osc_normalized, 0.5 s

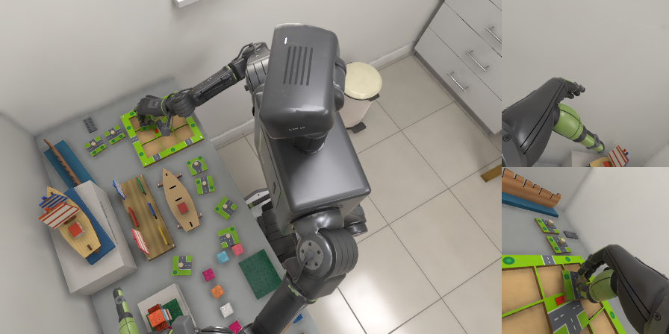R 427 -438 48, 30 -18 -94, 82 -46 35, 14, tips 15 32 124, 24 60 126, 6 62 125, -10 40 66, -21 39 60. L 486 230 511, 59 -76 -28, -81 -53 -26, 96, tips 15 12 123, 21 -106 124, 4 -106 125, -13 -107 122, -28 -104 102. Base. Camera 217 274 1136, -10 -37 -93, -97 25 0

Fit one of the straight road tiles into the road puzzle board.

[0.001, 0.002, -0.036, 0.000, 0.000, 0.000, 1.00, 0.004, 0.043, -0.010, -0.002, -0.036, -0.008, 0.000, -0.024, -0.008, 0.000, 0.000, 0.000, -0.002, 0.006, -0.006, 0.000, 0.000, 0.000, 0.000, 0.000, 0.000, -1.00, 0.000, 0.000, 0.000, 0.000, 0.000, 0.000, 0.000, 0.000, 0.000, 0.000, 0.000, 0.000, 0.000, 0.000, 0.000, 0.000, 0.000, 0.000]
